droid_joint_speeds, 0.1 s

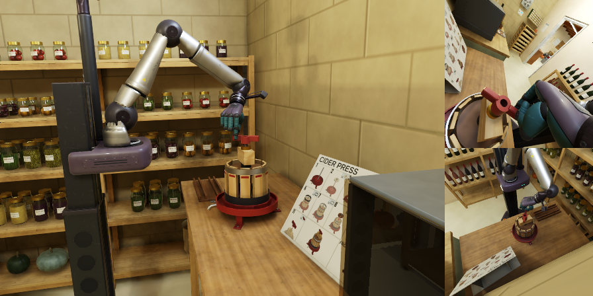R joints -11 34 -1 91 -33 89 141, 474 -47 313, -8 -15 -98, -50 -85 17, 0, tips 21 44 80, 17 50 125, 6 44 75, -10 40 67, -22 39 59. Torso joints 813. Base. Camera 199 -1204 515, 19 96 -20, 98 -20 -3

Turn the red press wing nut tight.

[0.02, 0.38, 0.00, -0.65, -0.01, 0.22, -0.16, 1.00, 0.000, 0.000, 0.000, -0.003, 0.015, 0.001, 0.000, 0.000, 0.000, 0.000, 0.000, 0.000, 0.000, 0.000, 0.000, 0.000, 0.000, 0.000, 0.00]
